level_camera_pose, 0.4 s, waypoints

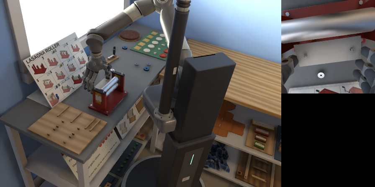R -175 908 1240, 4 100 -2, -61 1 -79, 128, tips 0 -78 175, 30 78 177, 0 73 178, -30 73 178. Base. Camera 1870, 5 62 79, 100 -8 0
R456727560504600498439501421128t500500500i500500500m500500500r500500500 B500500500

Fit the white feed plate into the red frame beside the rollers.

R456727560504600498439501421152t500486501i500544483m500516500r500550481
